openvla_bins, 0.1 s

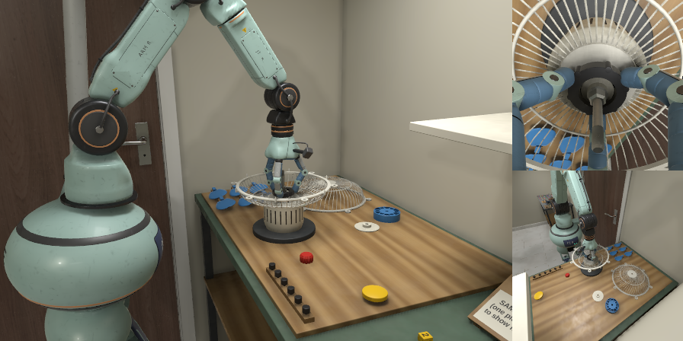R 74 51 1157, 3 96 26, -98 8 -19, 48, tips 0 -32 146, 27 16 146, -28 16 146. Base. Camera 494, -3 -96 -27

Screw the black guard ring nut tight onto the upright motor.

128 128 128 129 164 138 59 128 128 128 128 128 128 128 128 128 128 128 128
